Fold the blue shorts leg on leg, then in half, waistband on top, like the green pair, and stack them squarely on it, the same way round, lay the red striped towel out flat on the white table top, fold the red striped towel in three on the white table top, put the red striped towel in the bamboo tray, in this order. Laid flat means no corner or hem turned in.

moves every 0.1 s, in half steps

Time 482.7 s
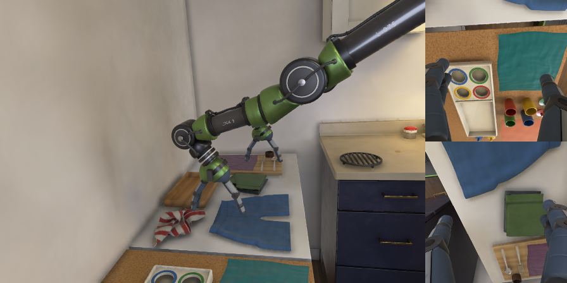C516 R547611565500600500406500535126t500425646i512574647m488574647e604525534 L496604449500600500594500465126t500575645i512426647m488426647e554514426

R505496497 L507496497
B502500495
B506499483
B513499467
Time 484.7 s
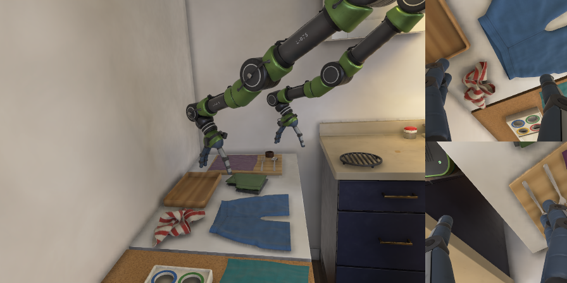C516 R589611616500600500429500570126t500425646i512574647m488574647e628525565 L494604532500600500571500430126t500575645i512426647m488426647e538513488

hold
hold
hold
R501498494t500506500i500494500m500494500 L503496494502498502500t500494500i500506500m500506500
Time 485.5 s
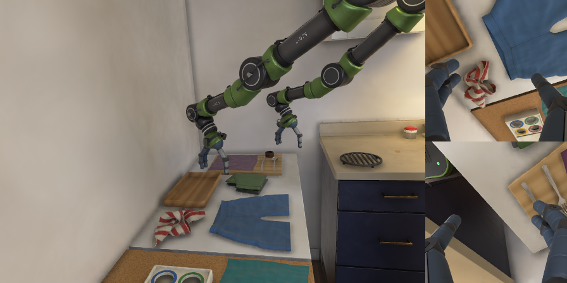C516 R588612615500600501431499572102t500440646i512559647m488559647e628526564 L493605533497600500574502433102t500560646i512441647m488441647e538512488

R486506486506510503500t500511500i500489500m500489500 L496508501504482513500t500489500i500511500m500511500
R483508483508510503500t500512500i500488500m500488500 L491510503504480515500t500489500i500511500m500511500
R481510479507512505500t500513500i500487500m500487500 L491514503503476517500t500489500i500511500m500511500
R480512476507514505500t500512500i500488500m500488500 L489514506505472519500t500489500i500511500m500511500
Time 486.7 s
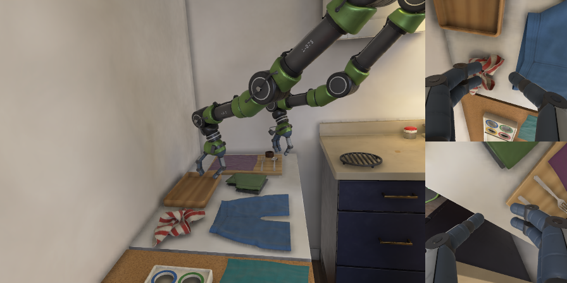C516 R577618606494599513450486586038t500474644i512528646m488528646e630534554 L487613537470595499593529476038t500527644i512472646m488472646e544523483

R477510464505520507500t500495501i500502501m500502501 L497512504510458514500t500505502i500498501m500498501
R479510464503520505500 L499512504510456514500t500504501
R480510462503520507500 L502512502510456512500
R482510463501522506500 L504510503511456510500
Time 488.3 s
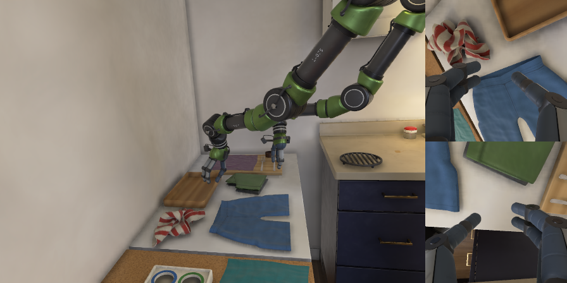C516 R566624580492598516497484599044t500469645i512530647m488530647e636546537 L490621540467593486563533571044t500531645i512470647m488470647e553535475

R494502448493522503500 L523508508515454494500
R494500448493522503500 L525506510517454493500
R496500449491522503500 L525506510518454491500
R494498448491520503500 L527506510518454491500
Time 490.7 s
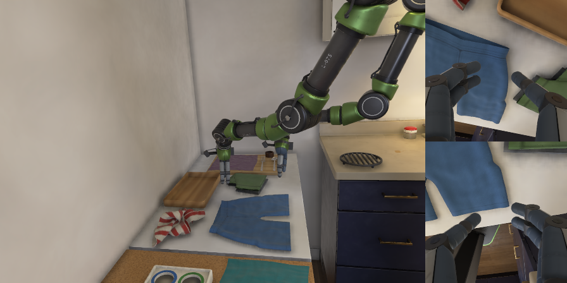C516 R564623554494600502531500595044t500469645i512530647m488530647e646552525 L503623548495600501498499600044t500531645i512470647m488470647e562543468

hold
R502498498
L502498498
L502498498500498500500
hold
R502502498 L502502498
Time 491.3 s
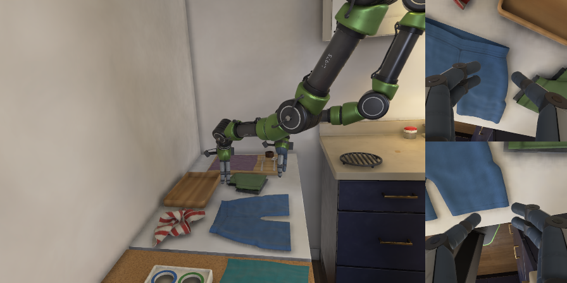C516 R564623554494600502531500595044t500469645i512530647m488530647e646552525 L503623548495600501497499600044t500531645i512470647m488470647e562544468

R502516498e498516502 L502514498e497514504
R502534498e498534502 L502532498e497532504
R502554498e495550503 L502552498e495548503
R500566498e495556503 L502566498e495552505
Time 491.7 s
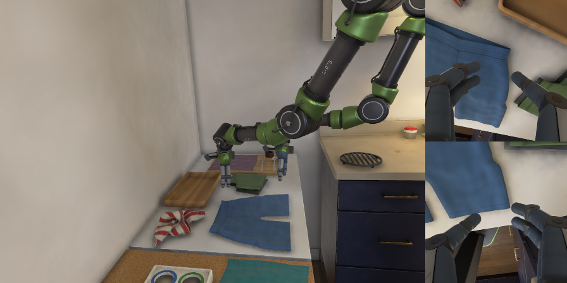C516 R564629554494600502531500595044t500469645i512530647m488530647e646556525 L503628548495600501497499600044t500531645i512470647m488470647e562547468

R500566500e495556503 L500566500e495554507
R500562500e495558503 L500562500e495556505
R502552500e498560502 L502552498e498558502
R502538498e500554500 L502538498e500554498
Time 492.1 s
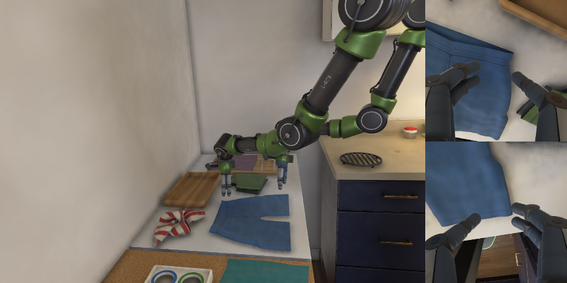C516 R564639554494600502531500595044t500469645i512530647m488530647e646565526 L503638548495600501497499600044t500531645i512470647m488470647e561556468

hold
hold
hold
hold
hold
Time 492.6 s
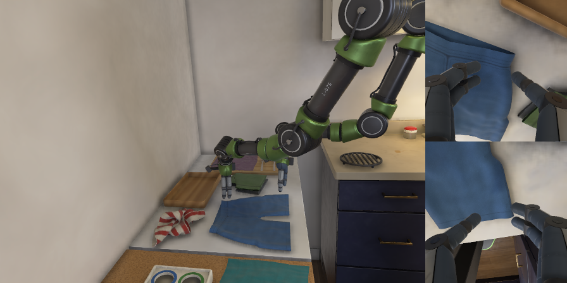C516 R564640554494600502531500595044t500469645i512530647m488530647e646570525 L503640548495600501497499600044t500531645i512470647m488470647e562561468

hold
R502508502 L500508500
R501518504 L500516502
R501528508 L499528504
R499536508500500502500 L497534504
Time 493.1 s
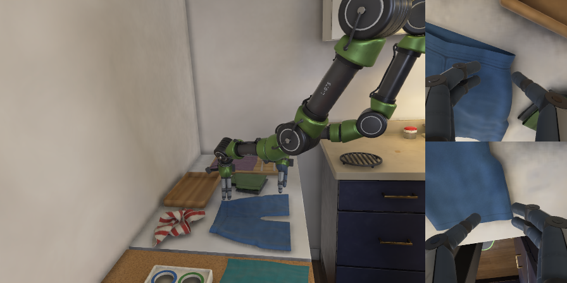C516 R564642554494600502531500595044t500469645i512530647m488530647e646569526 L503642548495600501497499600044t500531645i512470647m488470647e561560469

R499540506 L497540504502502502500
R501540504 L500540502
R502538500 L502538500
R502532498 L502530498
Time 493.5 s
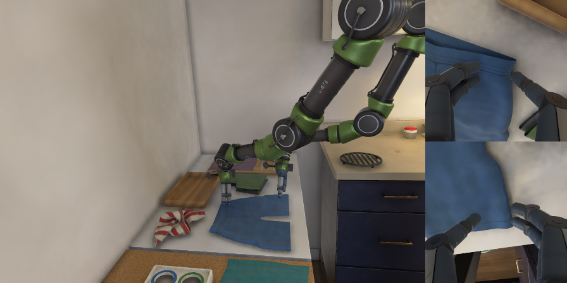C516 R564649556493600501531501595044t500469645i512530647m488530647e644569527 L502649549495600501498499600044t500531645i512470647m488470647e558558472

R502522498 L502520498500500500500
L502510498
hold
hold
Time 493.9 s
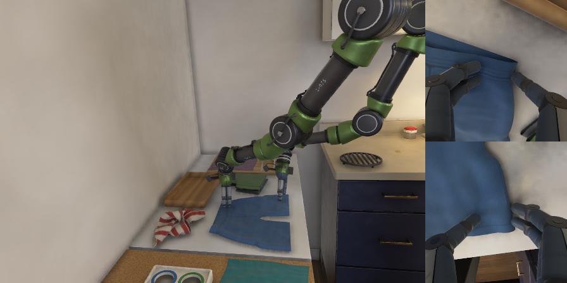C516 R564652556493600502531501595044t500469645i512530647m488530647e643568528 L502652549495600501498499600044t500531645i512470647m488470647e557556473

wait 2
R500500498 L502500498
R500504498 L502504498
R500506498 L502506498
R502508500 L502506498
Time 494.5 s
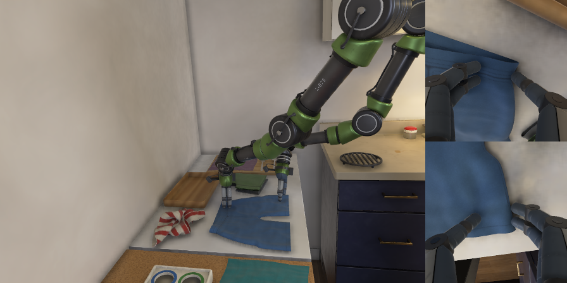C516 R564653555493600502531501595044t500469645i512530647m488530647e643568528 L502653549495600501498499600044t500531645i512470647m488470647e556555474

hold
hold
R502500498 L503500496
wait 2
R502502498 L502502498
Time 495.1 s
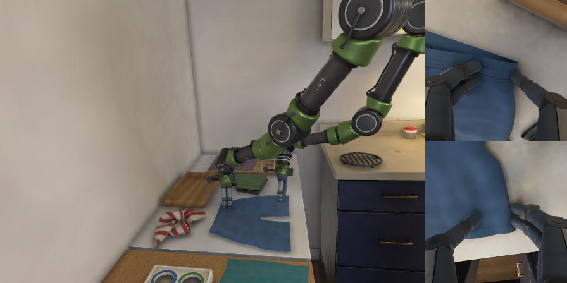C516 R564653556493600502531501595044t500469645i512530647m488530647e643568528 L502653549495600501498499600044t500531645i512470646m488470646e556555474

R502504498 L502504498
hold
hold
Rt500499500
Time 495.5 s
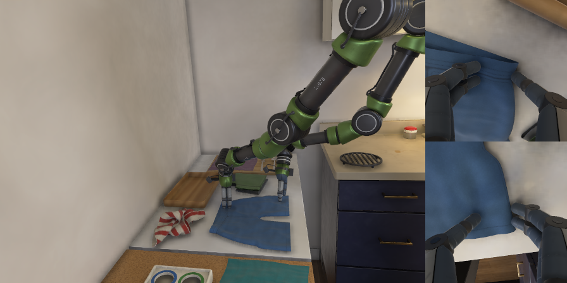C516 R564653556493600502531501595044t500469645i512530647m488530647e642568528 L502653549495600501498499600045t500531645i512470646m488469646e555554475

L503504496
Rm500501500 Li500499501m500500501
hold
R500504498t500504500i500495500m500496500 Lt500496500i500504500m500503501
R501504496t500505500m500495500 L503506494t500495500i500505500m500504500
R499504494i500495500 L503506492t500495500i500505500m500505500
R499506492t500505500i500494500m500495500 L502506490t500495500i500505500m500505500
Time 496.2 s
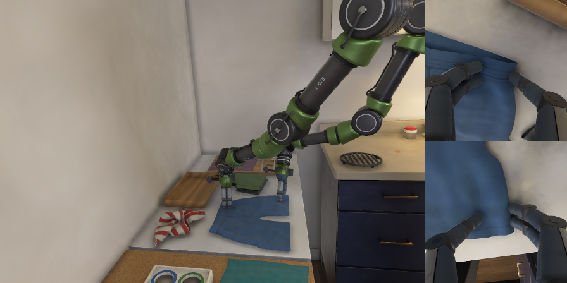C516 R564653555493600502531501595037t500472645i512526647m488527646e642568528 L502653549495600501498499600038t500527645i512472647m488472646e555554475

Rt500505500i500495500m500495500 L504506490t500495500i500505500
R499504492i500494500 L504506490t500495500i500505500m500504501
R501504492t500504500i500494500m500496500 L504506490t500495500i500505500m500504501
R499504492t500504500i500494500m500496500 L504506488t500495500i500505500m500504501
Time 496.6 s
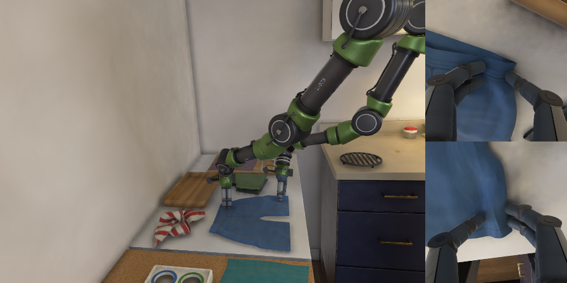C516 R563653554493600501531501595028t500476645i512519647m488523646e642568528 L502653548494600501498499600028t500522646i512477646m488476646e556555474

R499504492t500504500i500494499m500496500 L504506488t500495500i500505500m500504500
R499504492t500504500i500494499m500496500 L504506488t500495500i500505500m500504500
R501504492t500504501i500494500m500496501 L504506490t500495500i500505500m500504501
R501504492t500504500m500496500 L504506490t500495500
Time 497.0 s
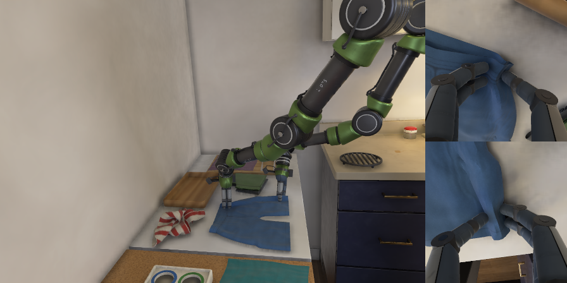C516 R563653553493600501531501595019t500480645i512514646m488520646e642568528 L502653547494600501498499600019t500517646i512481646m488481646e557556472

R501504492t500504500i500495500m500496500 L504506488t500495500i500504500m500503501
R500506490t500505500i500494500m500495500 L504506488t500495500i500504501m500504501
Rm500495500 L504506488t500494500i500504501
R500504490t500504500i500494499m500495500 L504506488t500494500i500504501m500504501
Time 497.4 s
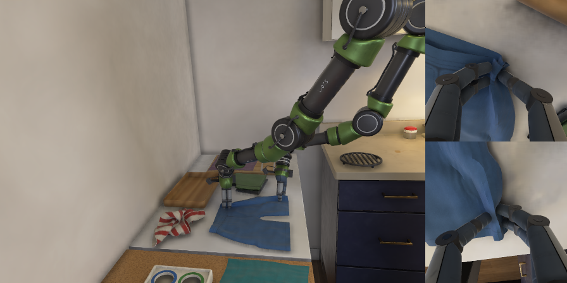C516 R563653552493600501531501595008t500486645i512507647m488514646e642568527 L502653545494600501498499600008t500511646i512486647m488486646e558558471

Rt500504500i500494499m500495500 L504506488t500494500i500505500m500504501
R501506494t500504500i500494500m500495500 Lt500494500i500506500m500504501
Rt500504500m500495500 Lt500498499i500506500m500505500
Rt500499500m500495500 Li500507499m500506499
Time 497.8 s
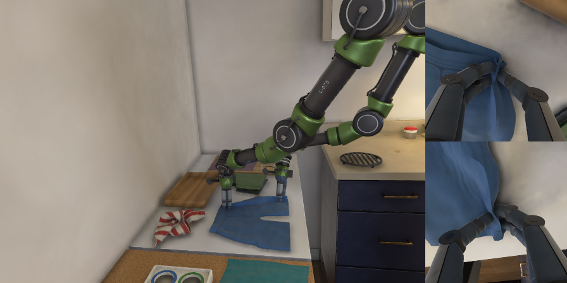C516 R562653551493600501531501595002t500488645i512504648m488510647e642568527 L502653545494600501498499600003t500509647i512489648m488489647e558558470

Ri500498499m500495500 Lt500494497i500503498m500502499
Rm500495500 L503508496t500482492i500511495m500509496
Rm500495500 Lt500471484i500519490m500518491
Rm500495500 Lt500466478i500526487m500524488
R503506496t500505498i500494497m500496498
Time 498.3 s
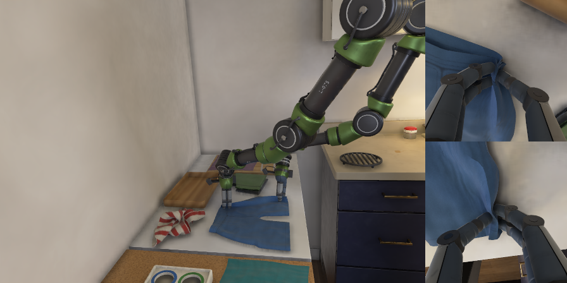C516 R562653551493600502531501595000t500487645i512504647m488505647e642568527 L502653545494600501498499600001t500508646i512490647m488490646e558558470

Rt500517492i500485492m500488493
Rt500527485i500477487m500480488
Rt500529483i500475485m500478487
Rt500528484
Rt500527484i500476486
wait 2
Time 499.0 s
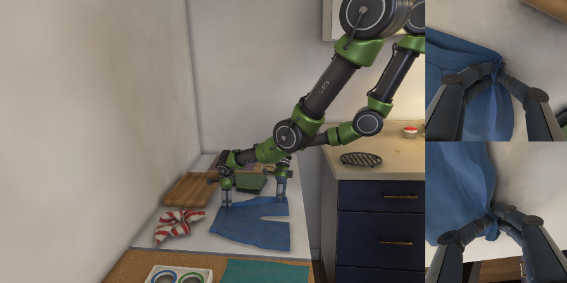C516 R562654551493600501531501595000t500489644i512502646m488503645e642568527 L502653545494600501498499600000t500508646i512490647m488490646e558558470

hold
hold
hold
hold
hold
hold
Li500525487
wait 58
R504498499 L503502496
R502492498 L503500496502500500500
R502482498 L503494496504502499500
R500472498 L501488494504504499500
R501464496502500500500 L501480494506506499500
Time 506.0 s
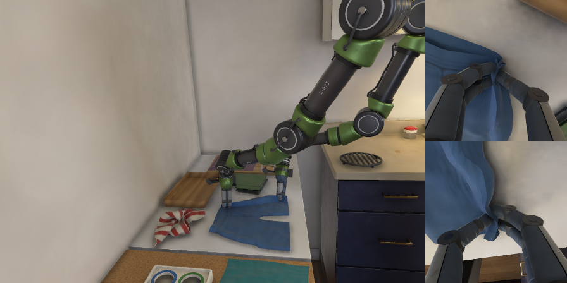C516 R562652551493600501531501595000t500489644i512501646m488503645e643569526 L502653544495600502499497600000t500508646i512490647m488490646e559559469

R499458494 L501476494506506499500
R500454488504502501500 L501472494508506499500
R499450484 L499470492508506499500
R498450477 L500472488508508499500
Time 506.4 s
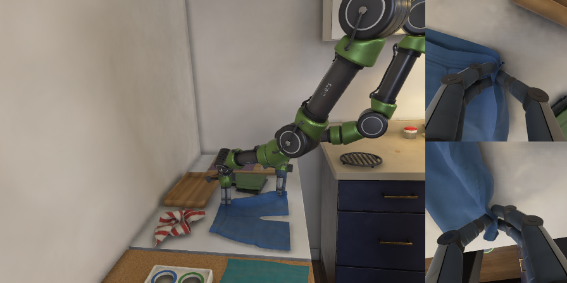C516 R562645550493600503532499595000t500489644i512501646m488503645e646570524 L502649544496600506502494600000t500507646i512490647m488490646e561562465

R496450473502500498500 L499472484508508499500
R495452469 L497474481508508499500
R494454465504500499500 L497476479509508497500
R492456460 L497476479508508499500
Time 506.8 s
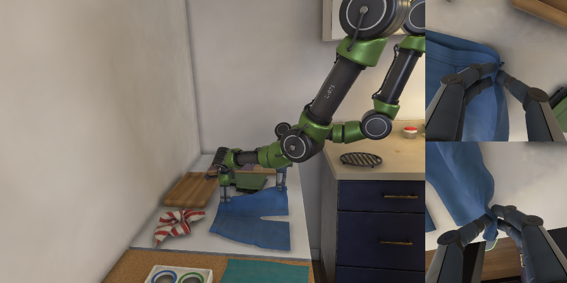C516 R561638545493600504532498595000t500489644i512501646m488503645e648571522 L502645541496599511506489599000t500507646i512490647m488491646e562564461

R493458456 L498478475508508499500
R493460454502500500500 L498478473510508500500
R492462450502500500500 L496478473510508500500
R490466448 L495480471510508500500
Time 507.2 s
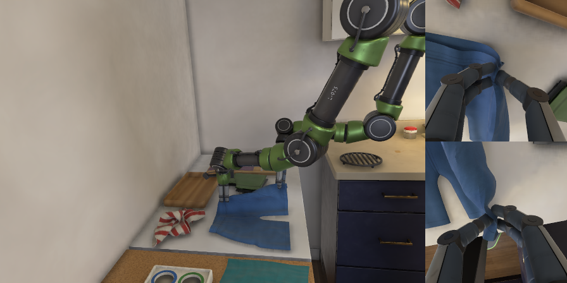C516 R560632539493600506532496595000t500489644i512501646m488503645e649571519 L501642538497599516510484598000t500507646i512490647m488491646e564566457

R491468444502500500500 L495482469508508499500
R489472442502500500500 L493484466508508499500
R490474438504500501500 L495486467508508499500
R490476438 L495488467508508499500
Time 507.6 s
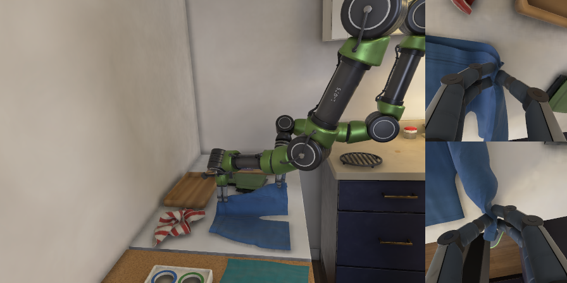C516 R558627530493599507532495595000t500489644i512501646m488503645e650572517 L500640533499598520514480597000t500507646i512490647m488491646e565567454

R488480435 L495488467508508499500
R488484437502500500500 L496490465508508499500
R488486439 L495492467508506499500
R491488446502500500500 L495494469508506499500
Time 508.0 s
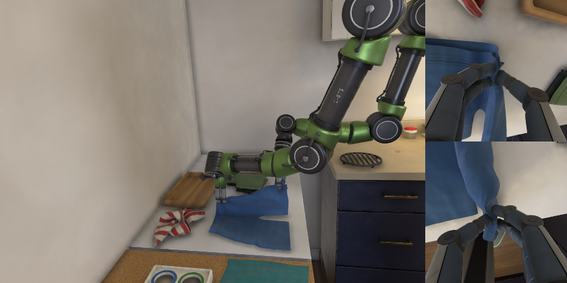C516 R556624520493599509532494595000t500489644i512501646m488503645e650572514 L499638528500597525518476595000t500507646i512490647m488491646e566568450

R494492452 L496494475
R496494463 L497496479504504501500
R497496471 L499498484504504501500
hold
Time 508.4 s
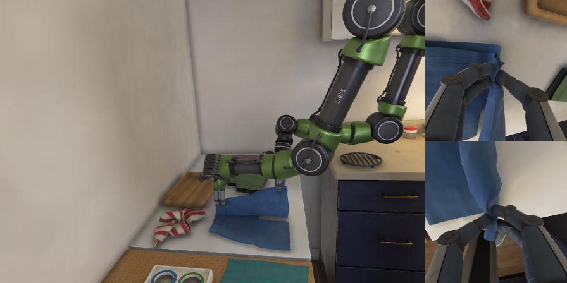C516 R554623514493599510532493594000t500489644i512501646m488503645e649572513 L498638524500596528520473594000t500507646i512490647m488491646e566569449

hold
hold
hold
hold
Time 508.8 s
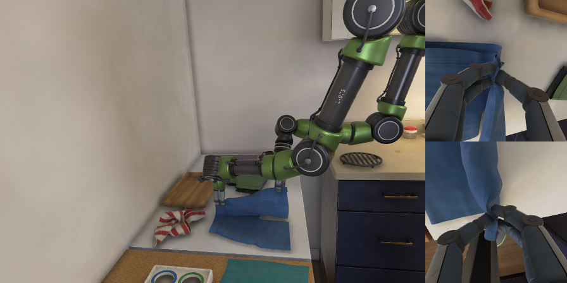C516 R554623513493599510532493594000t500489644i512501646m488503645e649572513 L498638524501596528521472594000t500507646i512490647m488491646e566569448

hold
R502500498502500500500
hold
hold
hold
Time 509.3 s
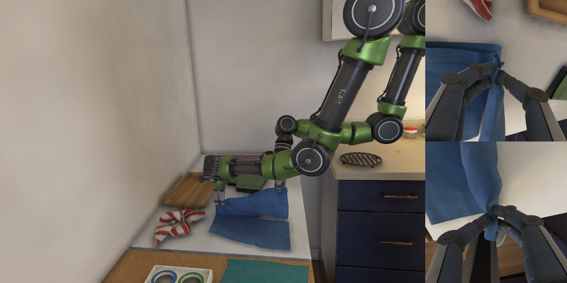C516 R554624513493599510532492594000t500489644i512501646m488503645e649572513 L498638524501596528521472594000t500507646i512490647m488491646e566569448

hold
hold
R501498494 L501498496
R500498488 L501498492502502500500
R498498477 L500498488
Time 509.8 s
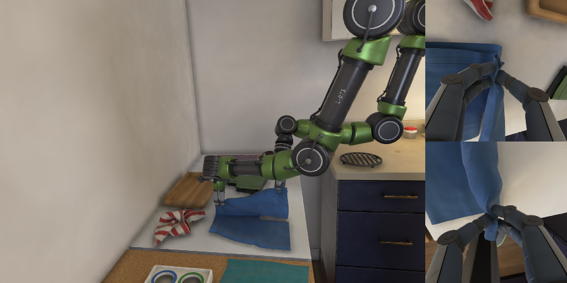C516 R554624512493599510532492594000t500489644i512501646m488503645e649572512 L498638523501596529521472594000t500507646i512490647m488491646e566569448

R495500467 L499498482504504501500
R495500459502502500500 L498498477506504501500
R492502450 L496500473508506501500
R491504442502500500500 L495502469508506501500
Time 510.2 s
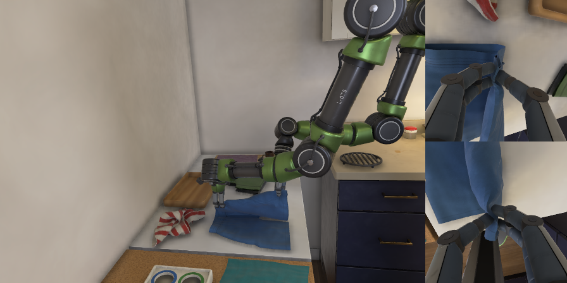C516 R552624505493599511533491594000t500489644i512501646m488503645e648572511 L497638520501595532523469592000t500507646i512490647m488491646e566569447

R490508438502500500500 L495502467508508501500
R490512436 L495504467508508499500
R490514438504500501500 L495506467510508500500
R490518438 L495508467510508502500
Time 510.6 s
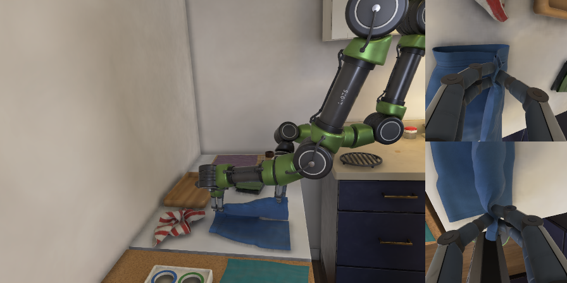C516 R550626496494599513532490594000t500489644i512501646m488503645e646571509 L496639515503593536527465590000t500507646i512490647m488491646e566569445

R490520440 L495510467510506502500
R491524444502500500500 L497512469508506501500
R493526446502500500500 L497512471508506501500
R492528448 L496512473508508501500
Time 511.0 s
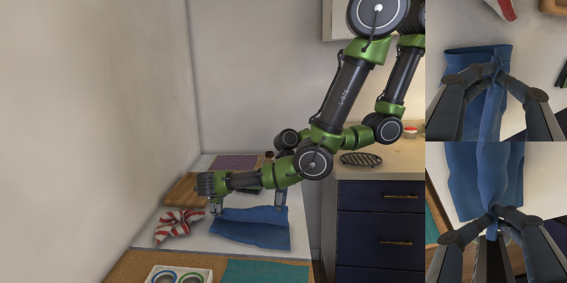C516 R548630487494599514532488594000t500489644i512501646m488503645e644570506 L495641510503592540530461587000t500507646i512490647m488491646e565569443

R494530452502500500500 L496514473510508502500
R493534456504500501500 L498516477510508502500
R494536461 L498518477510508502500
R496538463 L497520481508506501500
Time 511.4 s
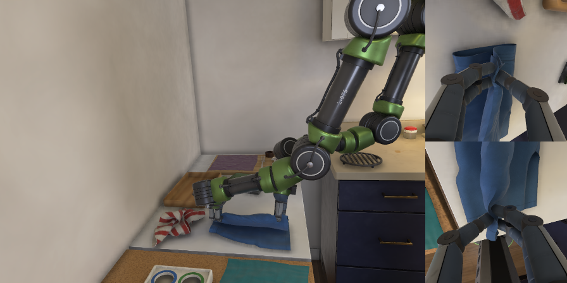C516 R547635480494598516532487594000t500489644i512502646m488503645e641569504 L494644506505589545534457583000t500507646i512490647m488491646e562568442

R497538467502500502500 L497520481508506501500
R499540471 L499520484508506501500
R498542475502500500500 L500520488510508502500
R499542480502500500500 L500520490510508502500
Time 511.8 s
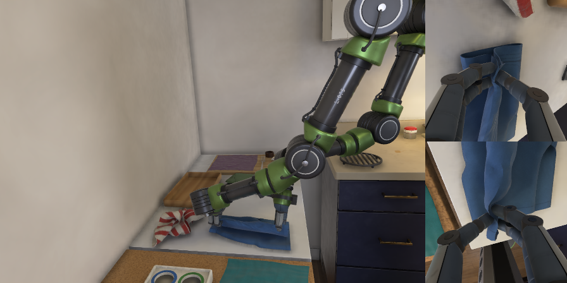C516 R546641476493598517533486593000t500489644i512502646m488503645e639568502 L494647504506588548537454581000t500507646i512490647m488491646e558567442

R501540484504500501500 L499518492510506502500
R502536490 L501518494508506503500
R501530494 L503514496506504503500
R503522496 L502510498
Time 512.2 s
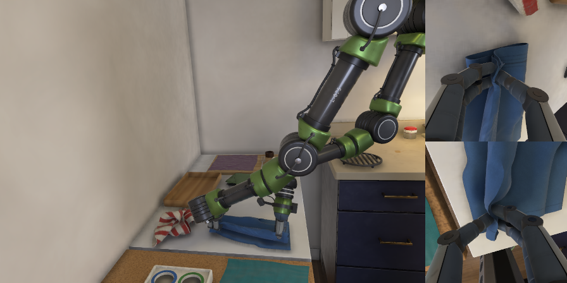C516 R545648474493598519533484593000t500489644i512502646m488503645e636567501 L493650503506585552540450577000t500507646i512490647m488491646e554565442

R503516496 L502506498504502501500
R502510498
hold
L504500501
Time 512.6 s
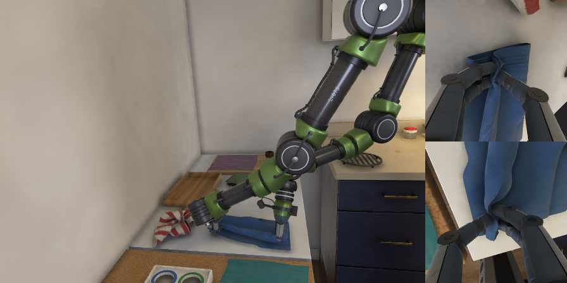C516 R545649474493598519533484593000t500489644i512502646m488503645e635567500 L493651503507584553541449576000t500507646i512490647m488491646e552564442

hold
hold
R504494501 L504496501498500502500
R506488503 L504492503
R505480507 L503490505494500501500
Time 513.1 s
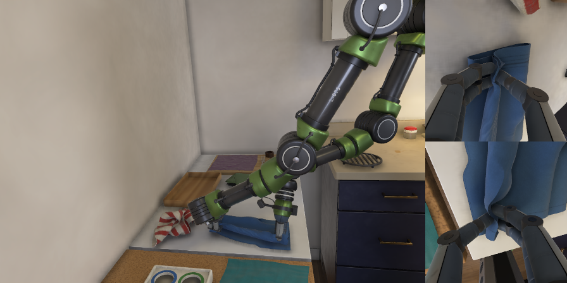C516 R545649474493598519533485593000t500489644i512502646m488503645e636567500 L493651503507585552541450576000t500507646i512490647m488491646e552564442

R506472511498500500500 L503486507492500501500
R506464515 L503482509489498502500
R507456519496500501500 L504478511488498502500
R508450526 L506476513488498502500
